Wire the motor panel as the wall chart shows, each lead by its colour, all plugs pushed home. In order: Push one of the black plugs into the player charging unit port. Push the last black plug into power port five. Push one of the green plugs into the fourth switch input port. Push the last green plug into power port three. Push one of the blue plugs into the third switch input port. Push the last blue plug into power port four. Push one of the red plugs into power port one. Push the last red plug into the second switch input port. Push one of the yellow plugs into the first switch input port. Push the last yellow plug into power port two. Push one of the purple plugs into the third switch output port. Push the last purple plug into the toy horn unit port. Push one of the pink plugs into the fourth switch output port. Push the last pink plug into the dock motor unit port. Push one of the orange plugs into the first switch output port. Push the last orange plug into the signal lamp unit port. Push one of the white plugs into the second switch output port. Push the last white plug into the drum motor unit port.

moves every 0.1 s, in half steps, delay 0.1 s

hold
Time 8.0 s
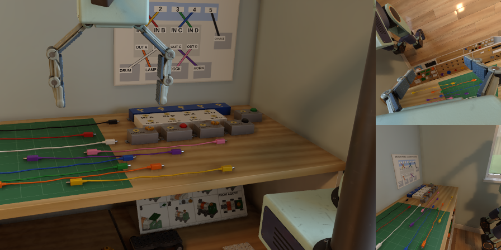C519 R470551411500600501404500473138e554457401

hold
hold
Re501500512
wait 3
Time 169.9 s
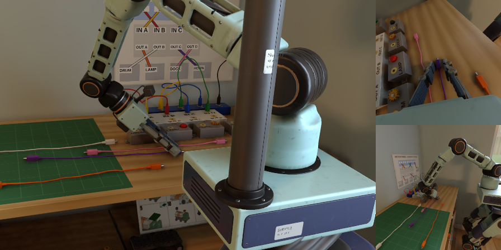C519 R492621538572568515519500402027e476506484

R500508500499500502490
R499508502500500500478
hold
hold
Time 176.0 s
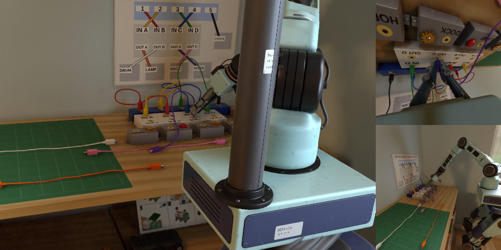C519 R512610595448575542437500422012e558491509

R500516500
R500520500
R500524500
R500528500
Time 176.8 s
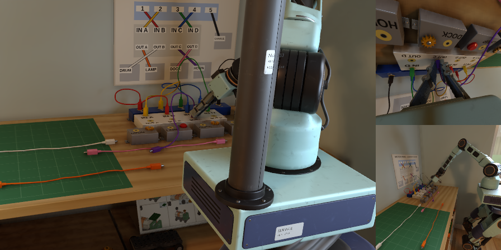C519 R512612595447573543438501422012e560494510

R500516500
R500508500
R501502498
R501498498
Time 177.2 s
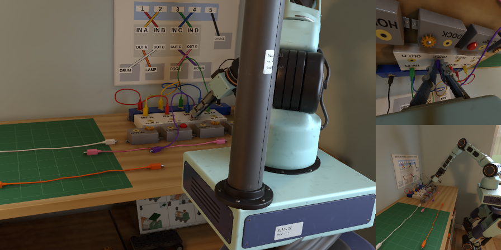C519 R512612595448574542437500422012e559493509

hold
hold
R501498498500500500512
hold
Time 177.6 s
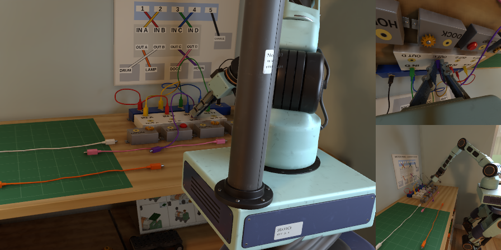C519 R512612595448575542437501422013e559492509

hold
hold
hold
hold
R502496499
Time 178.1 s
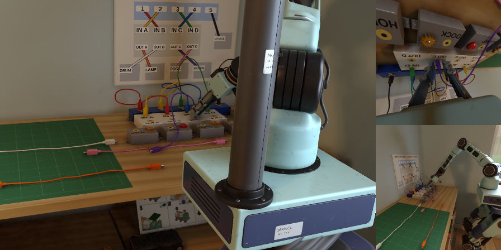C519 R512612595448575542437500422024e559492509

R505490497
R510482494
R513474489
R516464486498502499500e484468477
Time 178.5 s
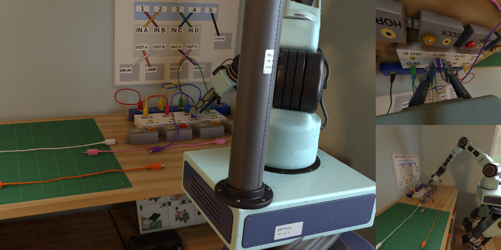C519 R514608593449575542437501422024e559489506

R517458484497506497500e473460470
R517456484494510492500e466456466
R517456482489514489500
R514458479485518487500
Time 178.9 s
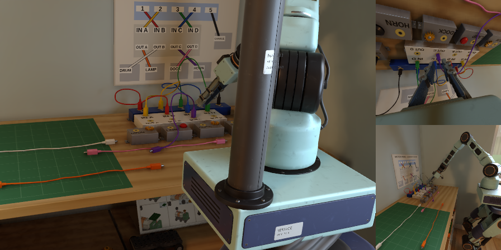C519 R518598590456579542432500427024e551479499

R511464474483524485500
R509474467481526484522
R504484457480526484500
R499492450480528484500
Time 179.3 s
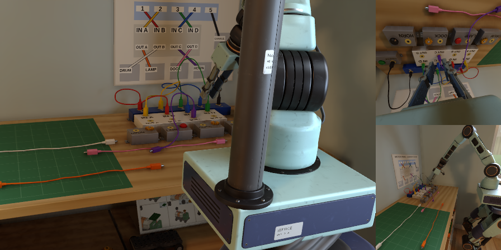C519 R520592582472588538419500441035e537472490

R499498446479528486500
R498500441477528485500
R498502439477528487500
R498502439476528489500
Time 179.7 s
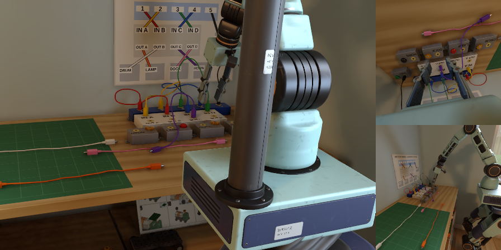C519 R520591570488595528409500460046e524469482

R498504439476528489500
R496504439475528491500e455506483
R496502439473528492500
R496502439472526494500
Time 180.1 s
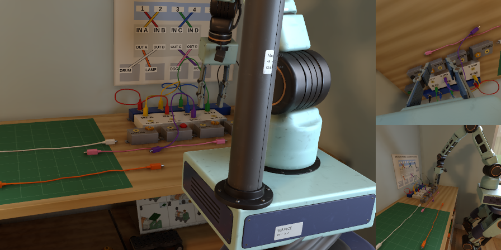C519 R519591557498599512402500480046e515469478

R494502438474526495500
R491502443474526497500
R486502453473528499500
R479502469473528501500
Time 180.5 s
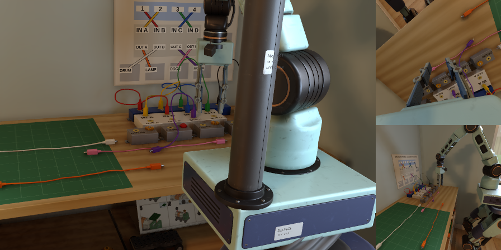C519 R517591544501600493400501501046e511471478

R471500484475526501500
R461500497474526503500
R454500510476526504500
R449500519476528506500
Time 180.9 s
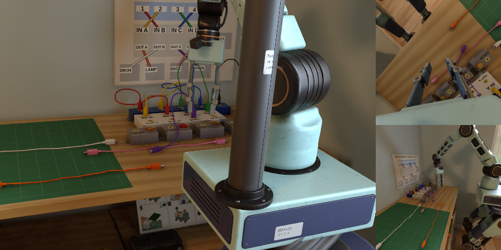C519 R509591543496597475402501521046e507478486

R446500522475528508500
R445502524476526510500
R448504523478526511500
R453508518478528511500
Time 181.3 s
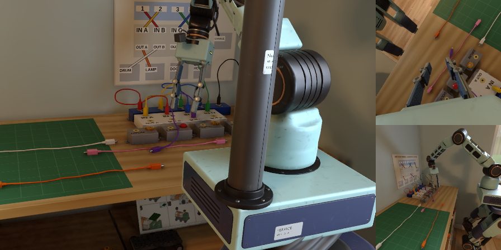C519 R498592548483590460409501541046e506489498

R461514514480528513500
R469524508479528515500
R477532502481528515500
R484538498483526516500e514534531
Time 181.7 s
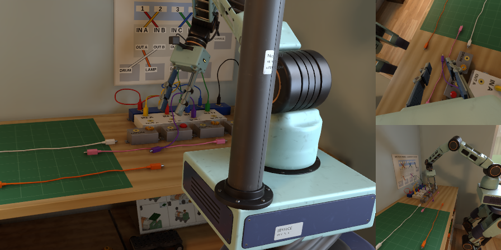C519 R490597550466580451419501559046e509498507

R489542495484526514500
R491544493486522513500
R494540492490516512500
R495532495493512509500
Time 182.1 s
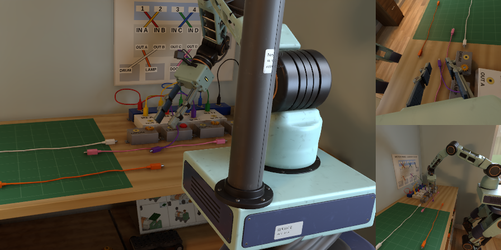C519 R488606549450571450430501571046e513505513

R495522496496508505500
R497514497
R499508498
hold
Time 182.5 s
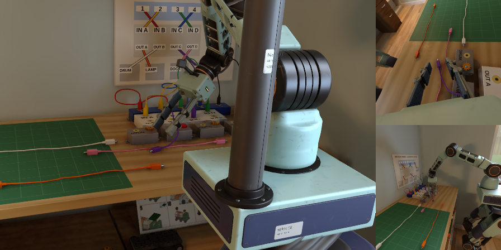C519 R487610548447569451432500574046e513507514

hold
hold
R500502500500500500481
R499506498
R494516490
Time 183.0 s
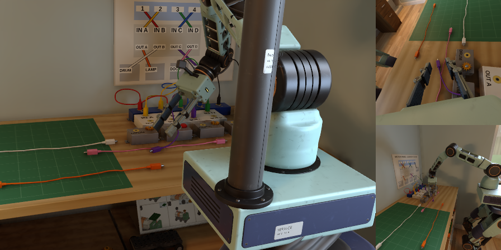C519 R487610548447569451432500574036e513507514

R488526484500502500500
R486532484
R488534484
R491530487
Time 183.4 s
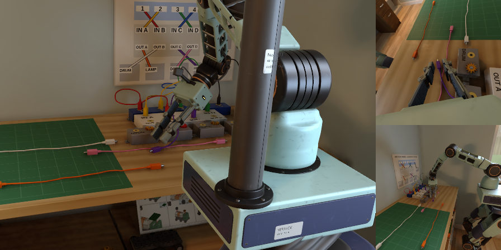C519 R485617544446568451433500574027e512509514

R495522495
R499512498
R498506499
hold
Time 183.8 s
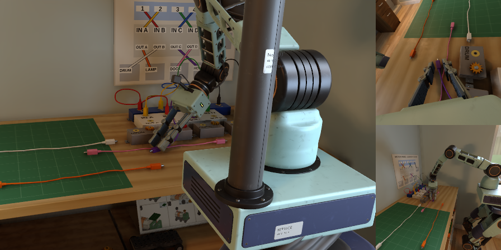C519 R484620543446569451433500574027e511511515

R500500500
R502500501500500500485
hold
R500500500
hold
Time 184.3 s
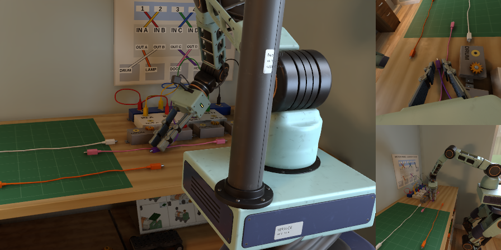C519 R484620543446569451433500574014e511511515

hold
R500504500
R500508500
R500510500
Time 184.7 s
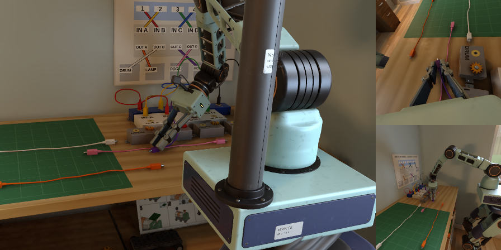C519 R484621543446568451433500574013e511512515

R500512500
R500512500
hold
R500512500501500498493
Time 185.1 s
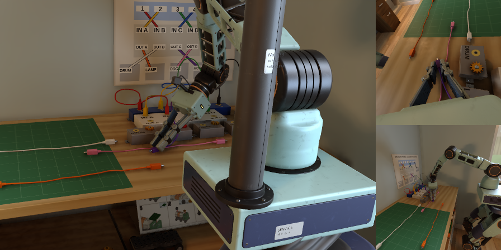C519 R484621543446568451433500574013e512512515

R500510500501500498493
R500510500501500498494
hold
hold
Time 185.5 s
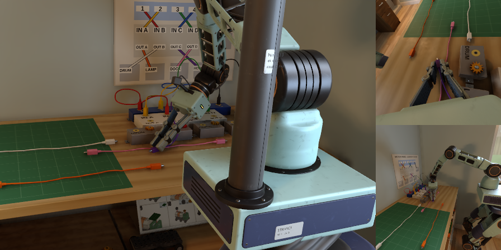C519 R484621543446568451433499574012e512512515

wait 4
R500506500
R501498502
R503488505501500496500e491494493
R504472509504500495500
R505458512506498493500
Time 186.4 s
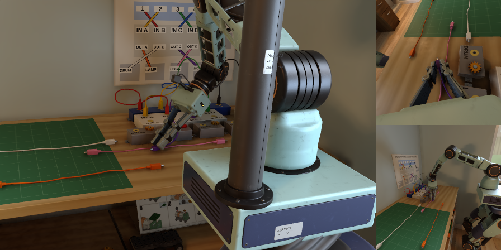C519 R484618544447570452433500574012e510510514

R510448517510494488500
R511442522515492483500
R512438524520492479500
R514440525523492475500
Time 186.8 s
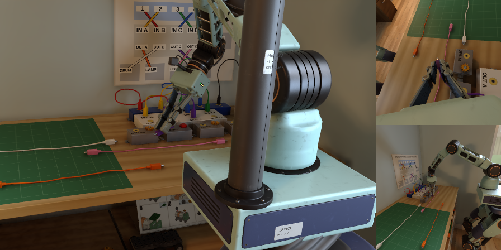C519 R487605549458581458429500571012e508499506

R517444528526490474500
R524452527525488476500
R534466528525490476500e475468456
R542480526527490476500
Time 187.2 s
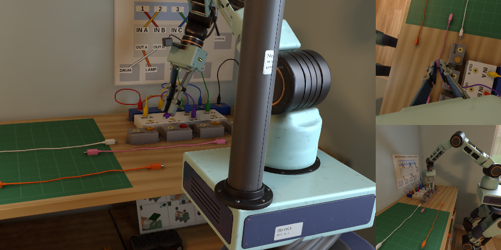C519 R492595555477594473424500565012e503489496

R551492525527490476500
R559500525529490477500
R566506525529490477500
R566508525529490477500
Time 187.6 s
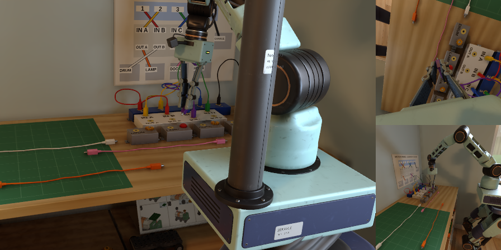C519 R505594561495600494419500559012e500483488

R566508525531490478500
R564508524531490478500
R564510524531490479500
R565514527533490480500
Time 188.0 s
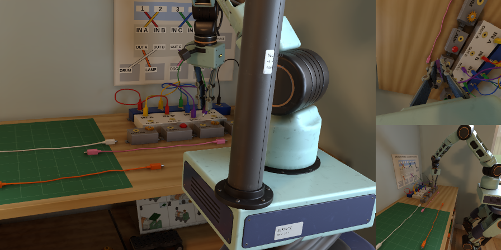C519 R519596566511598517415500552012e499480481

R559518527533490480500
R552520529532490482500
R547524532532490482500
R540524534531492484500
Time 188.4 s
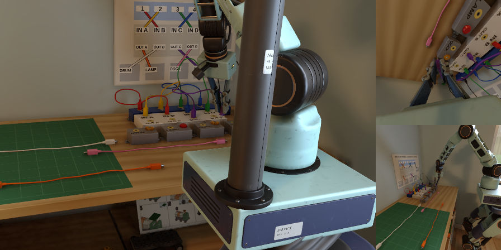C519 R531600573521589541411500545012e498479481

R535524539528492487500
R529522544524494490500
R524516542516496494500
R518512538509496496500
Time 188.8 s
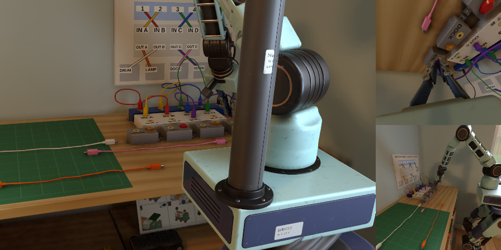C519 R538604582526578557409500541012e501483488

R513506528505498497500
R509504519
R504500509
R501500504
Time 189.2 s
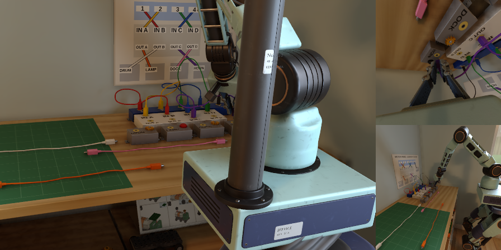C519 R540605587526576559408500540012e503485491

hold
hold
R501504498
R501508498
R501510498
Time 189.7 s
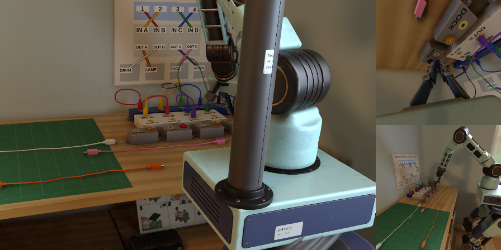C519 R540606587526576559408500540012e503485492

R500512500
R500514500
R500512500
R502510501
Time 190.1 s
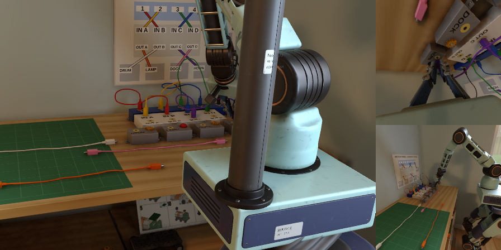C519 R540608587526576559408500540012e503486493

R502512501
R502516501
R502520501
R502524501
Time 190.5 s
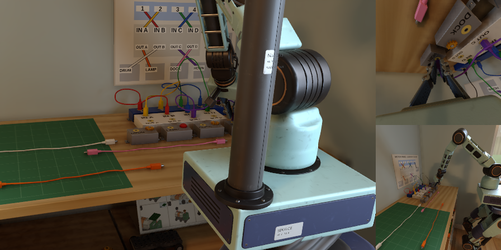C519 R540610587526576560408500540012e504487494

R502528501
R502526501
R502524501
hold
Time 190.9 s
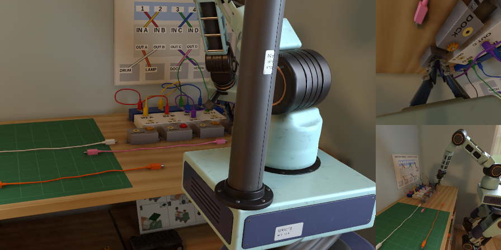C519 R540611587526575561408500540012e503488495

hold
R500516500
R500506500
R501502498
R501498498
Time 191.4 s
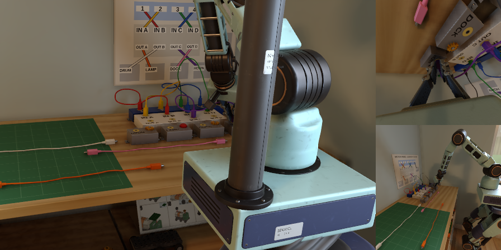C519 R540611587526576560408500540012e503488495

hold
R501498498
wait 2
R501498498500500500512
hold
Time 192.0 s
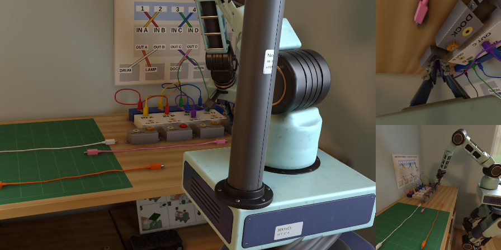C519 R540611587526576559408500540012e504487495

hold
hold
hold
hold
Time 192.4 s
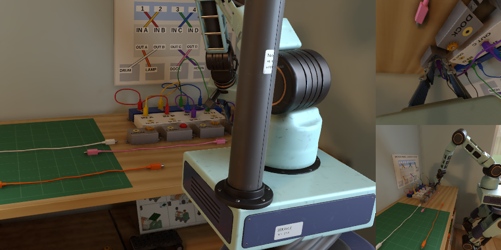C519 R540610587526576559408500540024e504487495

R499496498
R497490495
R494482490
R492472485
R493466481498496501500
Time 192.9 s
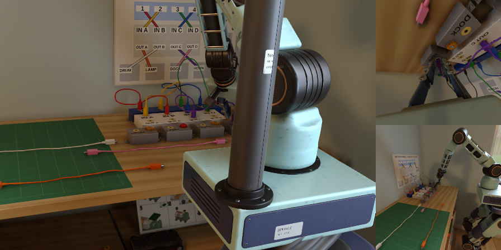C519 R539607585526576559408500540024e503484491

R491464479495492503500
R494468484493490502500
R492472485489484503500
R493476490484476504500
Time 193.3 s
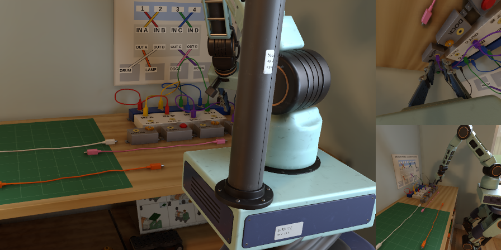C519 R537600581521579558406500534024e510476485

R496480491482472505500
R495482495482470505522
R495482495480470505500
R498484493479468502500
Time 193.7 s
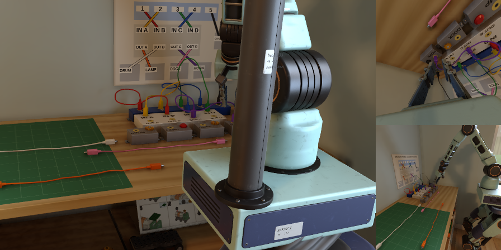C519 R536596579507587549401500513030e527470485

R496484493479468500500
R496484493481470501500
R494488492479470500500
R494492490480468498500e511508513
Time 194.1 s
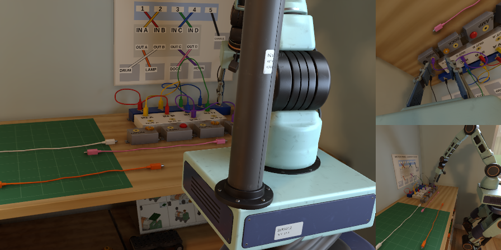C519 R535592577497593535401500490046e535469486

R491494489480468497500e504510516
R487496486481468495500
R490498485481470493500
R490500485481470493500
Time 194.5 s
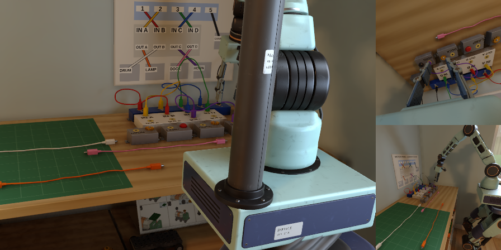C519 R533591575493598519406500466046e535472490

R487500486481468493500
R490504485482468491500
R490506485482470489500
R489506487485470487500
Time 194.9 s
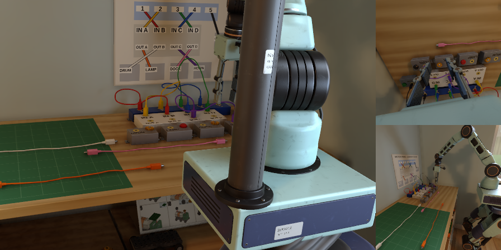C519 R531591571497600504417500444046e534475494

R489508487485468487500
R491510487485470487500
R493512490485470486500
R493514490488468484500
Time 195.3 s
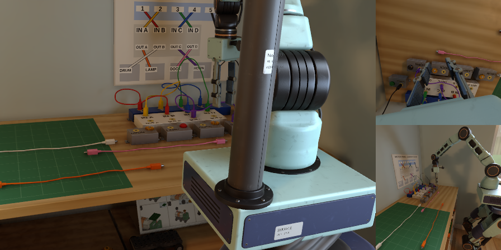C519 R529593568507599493432500426046e529479498

R493514490488468484500
R493514490488470482500
R493514490491470481500
R493514490493470481500
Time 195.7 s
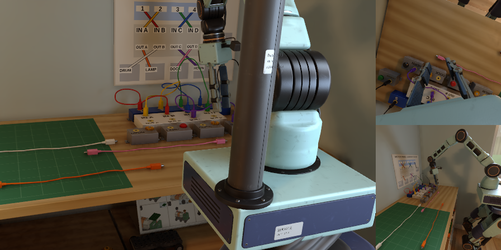C519 R527596566523597487452500412046e523484500

R494514490493470481500
R494514490493470481500
R493514490493468479500
R494512492495468480500
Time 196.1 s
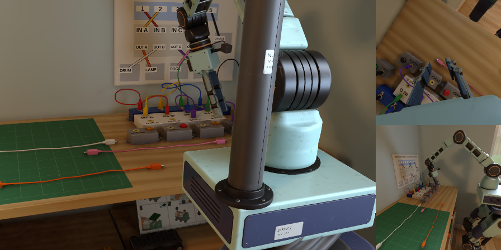C519 R526599564539591489474500403046e516486500

R495512495497470481500
R496512493499470481500
R496512493500468479500
R495512495502468480500
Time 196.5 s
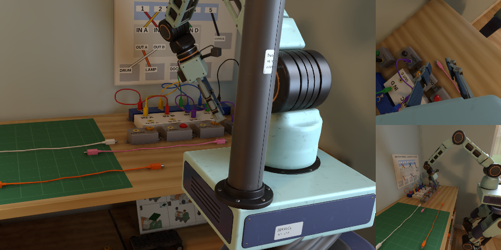C519 R525602562554584499498500400046e508488498

R493514494502470480500
R493514494503472480500
R493514494505472483500
R494514492504474485500
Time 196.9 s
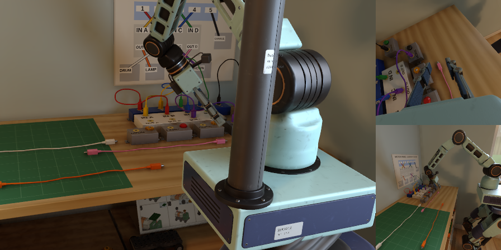C519 R523605561565575514521500402046e499489494

R492516492503480488500
R492516492502486492500
R496512493502492494500
R497508497
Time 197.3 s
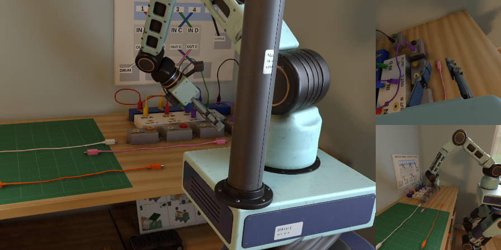C519 R522608559568569525535500406046e494491491

R497506497
hold
hold
hold
